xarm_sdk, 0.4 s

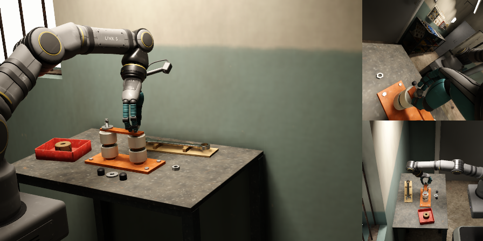R 503 -44 909, 0 0 -100, -96 -26 0, 26, tips 13 20 104, 20 58 105, 5 59 105. Base. Camera -609 -860 1319, 82 50 -28, 51 -86 -6
arm.set_servo_cartesian([503.3, -43.6, 909.1, 179.9, -0.2, -74.7])
arm.set_gripper_position(271)
arm.move_thumb(12.6, 20.3, 104.3)
arm.move_index(19.9, 58.5, 105.0)
arm.move_middle(5.5, 58.8, 104.9)
base.move(0.0, 0.0, 0.0)

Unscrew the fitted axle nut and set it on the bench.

arm.set_servo_cartesian([503.4, -43.8, 909.1, 179.9, -0.2, -74.6])
arm.set_gripper_position(195)
arm.move_thumb(12.6, 22.8, 104.4)
arm.move_index(20.0, 53.6, 105.3)
arm.move_middle(5.5, 53.7, 105.1)
